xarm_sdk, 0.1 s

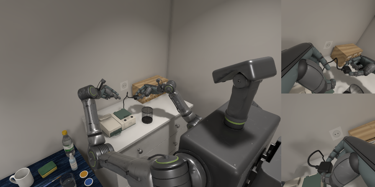R 744 -148 171, 32 79 -53, 93 -36 2, 17, tips 17 32 147, 18 80 149, 8 54 75, -12 51 67, -26 50 61. L 745 21 239, -26 -75 -61, -94 34 -1, 16, tips 18 -32 148, 18 -79 149, 7 -52 89, -12 -48 78, -26 -46 71. Camera -83 527 791, 66 -56 -49, -65 -76 -1
right.set_servo_cartesian([744.1, -147.9, 170.7, 177.6, -57.9, 70.9])
right.set_gripper_position(125)
right.move_thumb(17.4, 32.2, 147.4)
right.move_index(18.0, 79.7, 148.8)
right.move_middle(7.6, 53.8, 74.7)
right.move_ring(-12.2, 51.0, 67.1)
right.move_little(-25.9, 49.6, 60.5)
left.set_servo_cartesian([744.9, 21.4, 238.7, -178.8, -52.5, -110.6])
left.set_gripper_position(118)
left.move_thumb(17.7, -31.9, 148.1)
left.move_index(18.3, -79.1, 149.2)
left.move_middle(7.2, -51.9, 88.7)
left.move_ring(-11.7, -47.8, 78.3)
left.move_little(-25.7, -46.3, 70.9)

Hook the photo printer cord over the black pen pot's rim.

right.set_servo_cartesian([695.3, -176.7, 177.6, 179.7, -65.1, 65.1])
right.set_gripper_position(13)
right.move_thumb(20.0, 57.5, 139.5)
right.move_index(21.8, 54.8, 140.9)
right.move_middle(7.6, 53.0, 75.2)
right.move_ring(-12.5, 51.4, 66.9)
right.move_little(-25.4, 49.6, 60.4)
left.set_servo_cartesian([751.8, -43.6, 238.6, -179.9, -52.2, -119.1])
left.move_thumb(17.5, -31.6, 148.3)
left.move_index(18.1, -79.5, 149.2)
left.move_middle(7.1, -51.4, 88.0)
left.move_ring(-11.8, -47.4, 78.2)
left.move_little(-25.4, -46.4, 70.8)
